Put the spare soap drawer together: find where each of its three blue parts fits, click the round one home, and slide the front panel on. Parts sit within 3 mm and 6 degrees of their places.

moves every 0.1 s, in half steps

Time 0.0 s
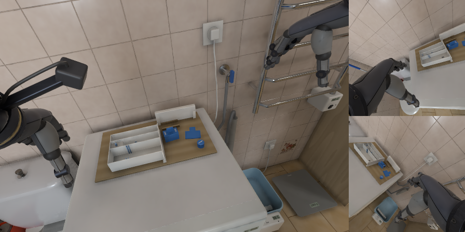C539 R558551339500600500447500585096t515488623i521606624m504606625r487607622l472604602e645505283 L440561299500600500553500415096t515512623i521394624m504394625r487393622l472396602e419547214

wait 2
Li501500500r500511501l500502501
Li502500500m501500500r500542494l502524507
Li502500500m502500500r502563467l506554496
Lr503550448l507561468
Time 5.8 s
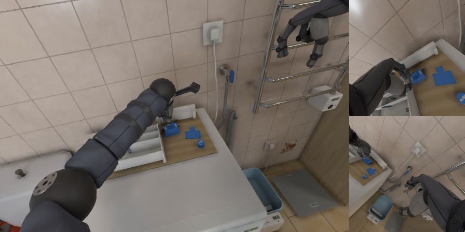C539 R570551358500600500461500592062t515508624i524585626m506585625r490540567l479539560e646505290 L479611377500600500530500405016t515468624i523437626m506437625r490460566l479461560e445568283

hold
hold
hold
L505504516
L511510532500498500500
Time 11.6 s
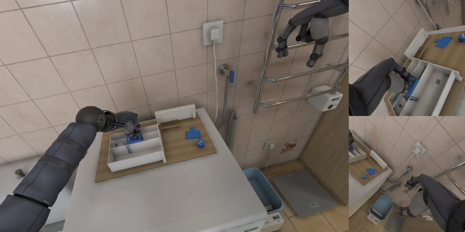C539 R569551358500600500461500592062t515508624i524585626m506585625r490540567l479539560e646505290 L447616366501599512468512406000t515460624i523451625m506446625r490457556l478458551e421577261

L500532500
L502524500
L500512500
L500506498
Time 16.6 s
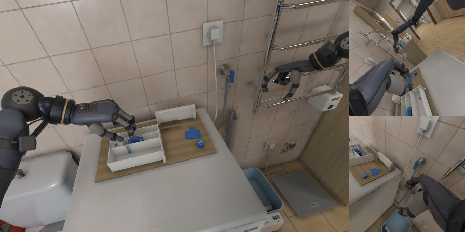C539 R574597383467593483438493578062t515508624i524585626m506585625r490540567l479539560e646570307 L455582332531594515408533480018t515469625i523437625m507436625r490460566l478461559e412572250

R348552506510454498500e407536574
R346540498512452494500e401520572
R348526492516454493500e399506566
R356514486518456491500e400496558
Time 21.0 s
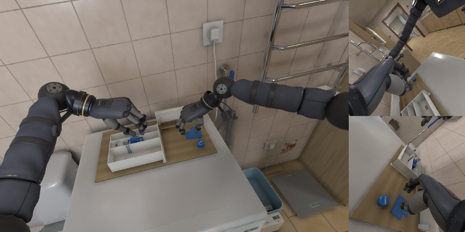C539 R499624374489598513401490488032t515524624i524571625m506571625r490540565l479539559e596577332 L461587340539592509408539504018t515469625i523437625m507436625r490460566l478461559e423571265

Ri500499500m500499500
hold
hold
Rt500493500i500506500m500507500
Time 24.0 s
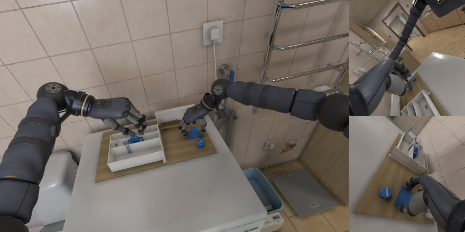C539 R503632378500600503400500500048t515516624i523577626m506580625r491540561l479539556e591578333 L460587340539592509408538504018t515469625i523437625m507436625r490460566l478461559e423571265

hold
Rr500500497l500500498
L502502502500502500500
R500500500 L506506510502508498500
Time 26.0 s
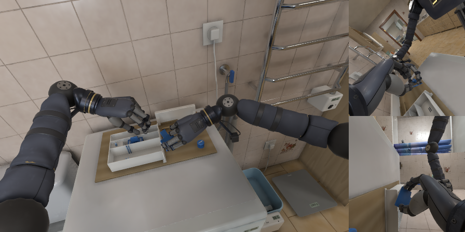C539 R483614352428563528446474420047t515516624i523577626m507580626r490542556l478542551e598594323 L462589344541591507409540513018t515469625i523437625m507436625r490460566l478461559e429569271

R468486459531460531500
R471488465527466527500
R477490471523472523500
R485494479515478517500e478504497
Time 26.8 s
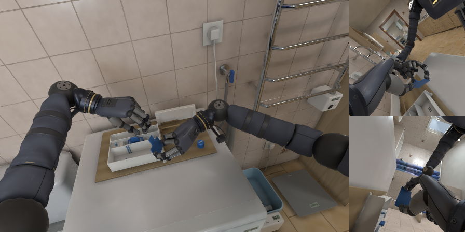C539 R475609342408536514480488403047t515516624i523577626m507580626r490542556l478542551e589600320 L462589344541591507409540513018t515469625i523437625m507436625r490460566l478461559e429569271

hold
L510518500502502502500
L520536501504502502500
L522540503504502502500
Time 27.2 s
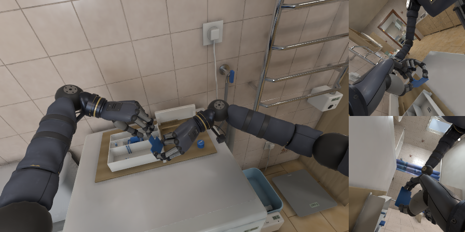C539 R475610342408537514480488403047t515516624i523577626m507580626r490542556l478542551e589600320 L465594344540591508409539515018t515469625i523437625m507436625r490460566l478461559e429571271

L516532503t500495499i501502500m500504500
R500500500 L514528503t500494499i501503500
L512526500t500495500i500503500m500505500
L506514500t500497500i500504500m500505500
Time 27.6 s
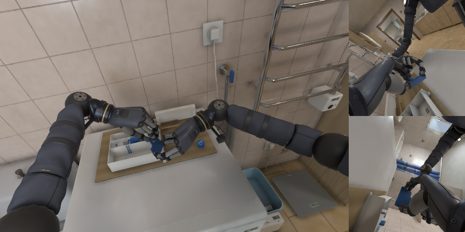C539 R475610342408537514480488403047t515516624i523577626m507580626r490542556l478542551e589600321 L468600344540591509409538515009t515464624i524440625m507441625r490460566l478461559e430575271

L502504500t500497500i500504500m500505500
Lt500496500i500504500m500505500
L500500500i500504500m500505500
Li500504500m499505500
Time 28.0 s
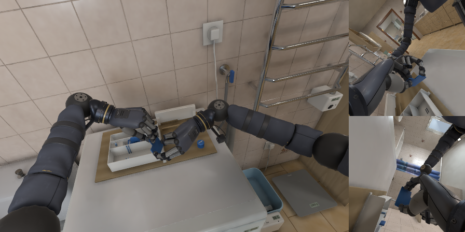C539 R475610342408537514480488403047t515516624i523577626m507580626r490542556l478542551e589600320 L468600344540591509409538515002t515461625i524444625m507446626r490460566l478461559e431575271

Lt500501500i500504501m499500500
Li500504500
Lt500492498i499502499m500504498r500500499
Rr500501500 Lt501484495i498504497m500508497r500500497l501499498
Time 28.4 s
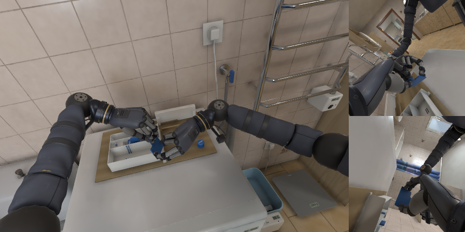C539 R475610342408537514480488403047t515516624i523577626m507580626r490542556l478542551e589600320 L468600344540591509409538515000t515461625i524447626m506447625r490460566l478461559e431575271

Rt500505499i500500499m500497499r500500502l500499501 Lt502480493i498506497m499510496
R502500500t500497500i501505500m500502500r500499504l501498505 Lt502482493i498507497r500500497l501499497
Rt500492500i501508500m500506500r500498508l501498508 Lm499510495r500500497
R504498498t500490500i500508500m500507500r500499505l501498506 Li498508496r500500497l500500498
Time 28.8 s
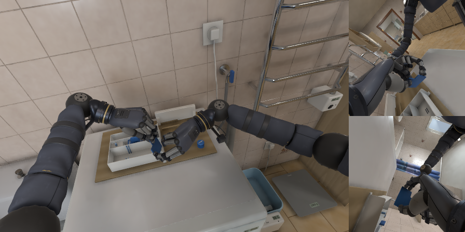C539 R475610342408537514480488403057t515512624i524583626m507584625r490541562l479540557e590600320 L468600344540591509409538515000t515460624i523446625m506448626r490460562l479460556e431575271

R522490495r500500502l500499504 Lr500500497l500500498
R542484494i500502500m500501500r500500502l500500502 L498500500500498500500
R548482494 L490500502502494506500t501484494r500499497l500499498
R542482494r500500502 L478502505504490512500
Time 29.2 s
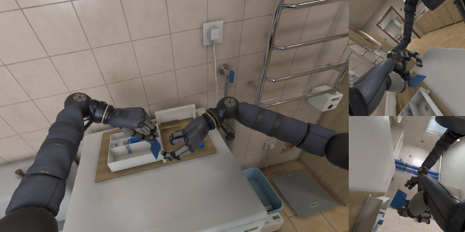C539 R484606341408536514480488403064t515507624i524587625m507586625r490541564l478539559e596600320 L466600345537592511407536513000t516460624i523446625m506448626r490459559l478459553e430575270

R524488495 L460504508505482518500
Rr500499501 L443506512505476524500i499508497r500499498l500499498
L431508515507470528500e465484473
L427510519509468532500e465480471
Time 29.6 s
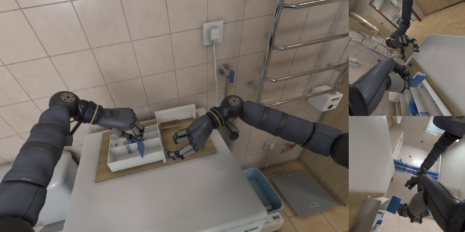C539 R485605340408537514480488403064t515507624i524587625m507586625r490540566l478539559e600599319 L455602348520596518402521499000t516460624i524446625m506448626r490458557l478458552e424573266

L435508517507470530500r499499499
L447508514507476524500
L462506508505482518500
L474504505504488512500
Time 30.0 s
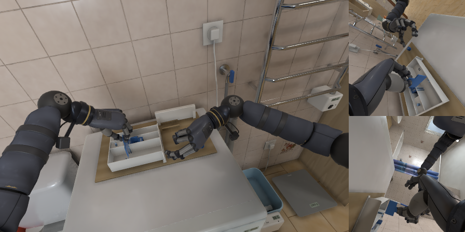C539 R485605341408537514480488403064t515507624i524587625m507586625r490540566l478539559e599599319 L442604351497597525402502480000t516460624i524446625m506448626r490457556l478458551e419571261

L486500503502494506500
hold
hold
hold
L500502498502506500500
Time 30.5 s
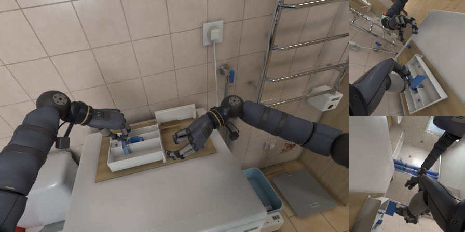C539 R485605341408537514480488403064t515507624i524587625m507586625r490540566l478539559e599599319 L440604351495597525402500479000t516460624i524446625m506448626r490457556l478458551e419570261

R500500500 L500506498506512498500
L500508498506514496500
L500508498506512496500
L500510498
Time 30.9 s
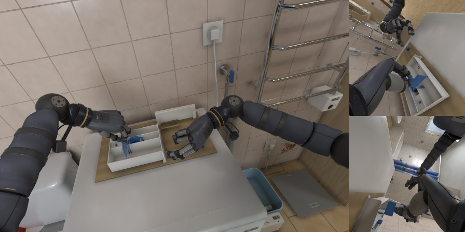C539 R485605341408537514480488403064t515507624i524587625m507586625r490540566l478539559e599599319 L441605351499595530401503488000t516460624i524446625m506448626r490457556l478458551e419572261

L500514498
L500514500
L500512500
hold
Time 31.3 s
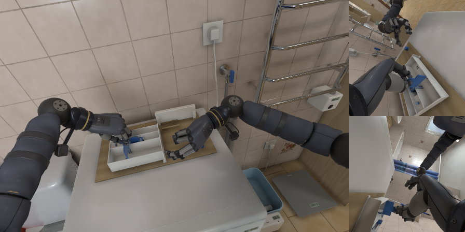C539 R485605341408537514480488403064t515507624i524587625m507586625r490540566l478539559e599599319 L440608351499595530401503488000t516460624i524446625m506448626r490457556l478458551e420573260

Lm499511494
L500500500500502500500
hold
hold
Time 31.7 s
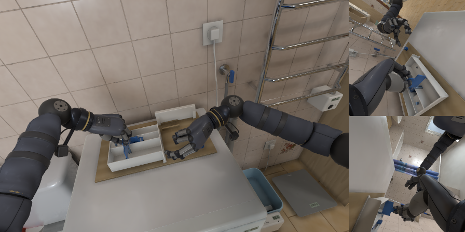C539 R485605341408537514480488403064t515507624i524587625m507586625r490540566l478539559e599599319 L440609351500595530401503489000t516460624i524446625m506448626r490457556l478458551e420573261

L500514500
L500528498
L500538498
L500538500
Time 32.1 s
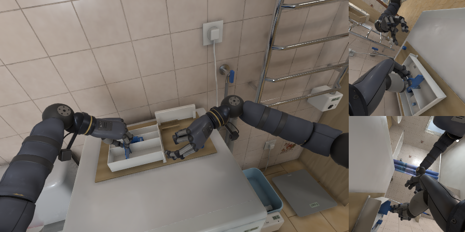C539 R485605341408537514480488403064t515507624i524587625m507586625r490540566l478539559e599599319 L440613351500595530401503489000t516460624i524446625m506448626r490457556l478458551e420575260

L500532500
L500522500
L500512500
L502506500
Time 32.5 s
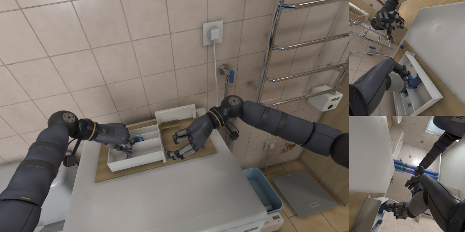C539 R485605341408537514480488403064t515507624i524587625m507586625r490540566l478539559e599599319 L440619351500595530401503489000t516460624i524446625m506448626r490457556l478458551e421578260

hold
hold
R509500480 L500502500t500492497i499504499m500505497
R518500459 Lt500499500i500499500m500500501
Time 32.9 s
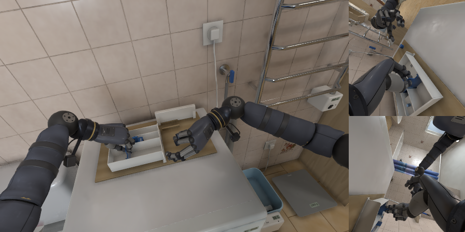C539 R487606338408537514480488403064t515507624i524587625m507586625r490540566l478539559e600600319 L440619351500595530401503489000t515461624i524446625m506448625r490457556l478458551e421578260

R529500435e551506482 Lt500501500i500498500m500498500
R535500419e563504476 L502496500i500499500m500499500
R538500411e563504472 L504476500498498500500t500501500i500499500m500499500e494484500
R535500417e555502472 L514456503t500502500i500498500m500498500
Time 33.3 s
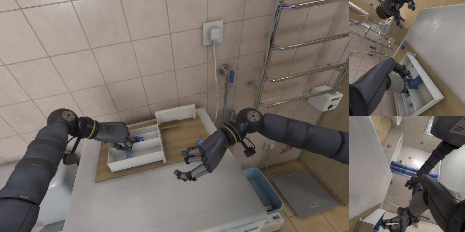C539 R494605321408537515480488403064t515507624i524587625m507586625r490540566l478539559e613601314 L441616351499596529401503488003t515463625i524444625m506446626r490457556l478458551e421577260

R529500435 L552466510494490498500t500511499i500489500m500488499r500500503l501502502
R520500457 L595494518488482498500t500520498i500482500m500481499r500501504l500501503
R511500478 L617510525486478497500t500515499i500486500r500502507l501502505
L621512525486478495500t500507500l500501504
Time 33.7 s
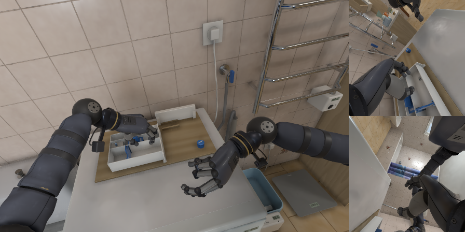C539 R497606313408537514480488403064t515507624i524587625m507586625r490540566l478539559e619601310 L461614355498598521403503476037t515480624i524428625m506428625r490459562l478460555e424576264

L621512523486478495500r500500503e541506538
L619514523484476495500r500500502l500500502e546500542
L619512523484476495500r500500502e552500544
L619512523486478495500l501500502e558500544
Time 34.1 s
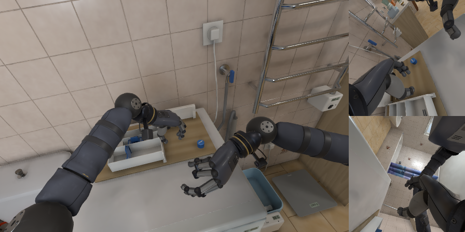C539 R497606313408537514480488403064t515507624i524587625m507586625r490540566l478539559e619601310 L483617359498599511408503461038t515480624i524427625m506427625r490459564l478460558e435577273

L615512523486478495500r500500502
L607510522488478498500
L583508515490484498500
L556504510494490498500
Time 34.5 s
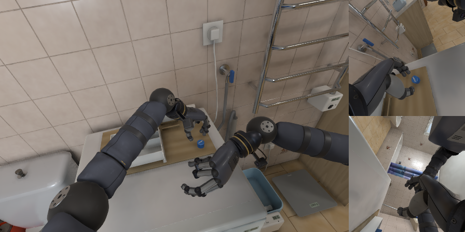C539 R497606313408536514480488403064t515507624i524587625m507586625r490540566l478539559e619601310 L507619363500600500415500447038t515480624i524427625m506427625r490459566l479460559e448577282

L526502505498494498500
hold
L500500500500500500500
hold
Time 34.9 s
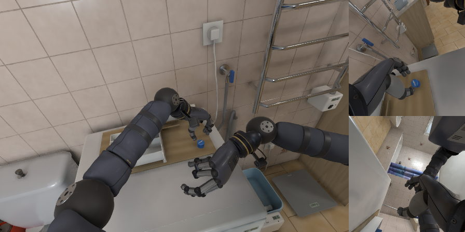C539 R497606313408537514480488403064t515507624i524587625m507586625r490540566l478539559e619601310 L509619363500600500416500446038t515480624i524427625m506427625r490459566l479460559e451577283

hold
L500518500
L500536498
L500544498
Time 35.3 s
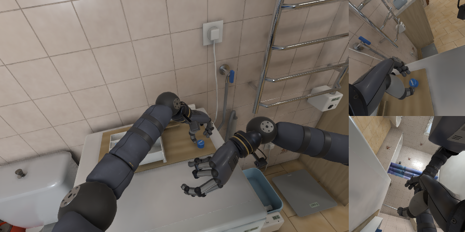C539 R497606313408537514480488403064t515507624i524587625m507586625r490540566l478539559e619601310 L509623363500600500416500446038t515480624i524427625m506427625r490459566l479460559e451579283

L498540500t500496500i500503500m500504500
L500530500t500488500i500511500m500511500
L500522500i500511500m500511500
L500512500t500489500i499512500m500512500
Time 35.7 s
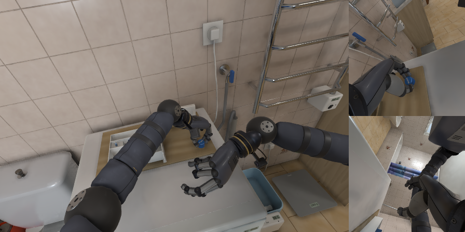C539 R497606313408537514480488403064t515507624i524587625m507586625r490540566l478539559e619601310 L509630363500600500416500446022t516472625i524436625m506434626r490459566l479460559e453582282

Lt500498499i499500500m500501499
Lt500491497i499501499m500502498r500500498l500500499
Lt501483494i499504497m500505496r500500497l500500497
Lt501483495i499506498m500507497
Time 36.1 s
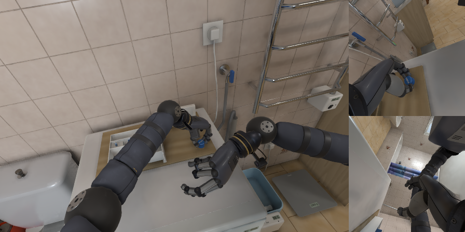C539 R497606313408537514480488403064t515507624i524587625m507586625r490540566l478539559e619601310 L509630363500600500416500446021t515471624i524436625m506435625r490459564l478460558e453582282

Lt501483495i499508498m500509497r500500497l501499498
L500498500r500500497l501499498
L500478500l501499498
L494456500500498500500r500500497l500500498
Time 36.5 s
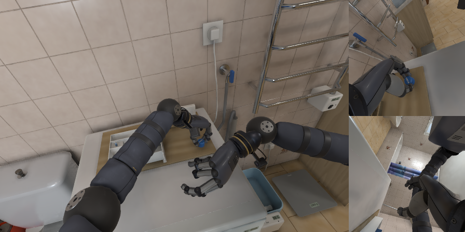C539 R497606313408537514480488403064t515507624i524587625m507586625r490540566l478539559e619601310 L509627363500600500416500446020t516471624i524436625m506435625r490459561l479459555e452581282

L468446501500486500500
L436450499500472500500r500499497l500500498e443476482
L406462498500460500500e427478469
L388474498500454500500
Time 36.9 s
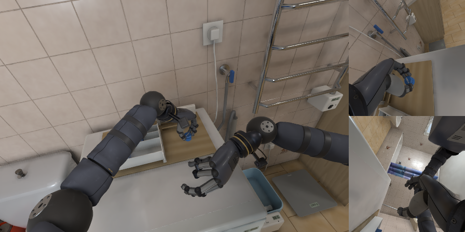C539 R497605313408536514480488403064t515507624i524587625m507586625r490540566l478539559e619601310 L494618363500600500430500428020t516471624i524436625m506435625r490459558l478459553e442577278

L382482497500450500500r500499498l500499498
R500500500 L382482499500450500500
L382482499500450500500
L382480499500450500500
